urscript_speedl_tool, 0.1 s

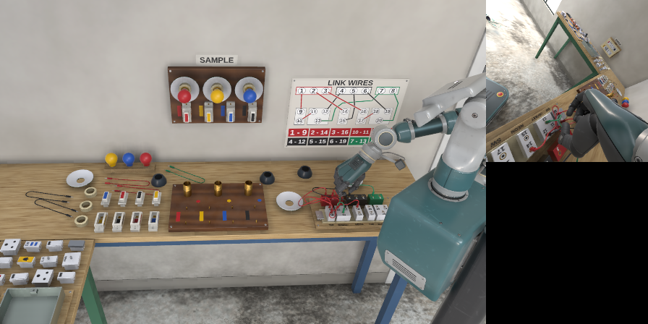R 371 949 1029, -6 100 5, -85 -2 -52, 5, tips 18 33 107, 18 62 108, 7 44 75, -10 40 66, -21 39 60. Base. Camera 1916, 2 63 78, 100 -3 0

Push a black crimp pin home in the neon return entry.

speedl(in_tool([-0.049, -0.027, -0.016, -0.02, -0.37, 1.12]), a=5)
rq_move(242)
set_thumb([0.000, 0.000, 0.000])
set_index([0.000, 0.000, 0.000])
set_middle([0.000, 0.000, 0.000])
set_ring([0.000, 0.000, 0.000])
set_little([0.000, 0.000, 0.000])
set_base([0.000, 0.000, 0.00])
